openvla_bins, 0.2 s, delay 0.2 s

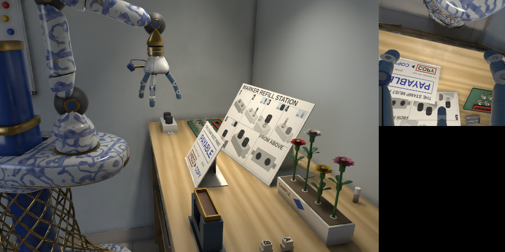R -115 -102 1051, 0 95 32, 11 -31 94, 142, tips 0 -82 147, 71 41 147, -71 41 147. Base. Camera 488, 0 -95 -31

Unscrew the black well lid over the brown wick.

128 128 128 128 128 128 255 128 128 128 128 128 128 128 128 128 134 162 142
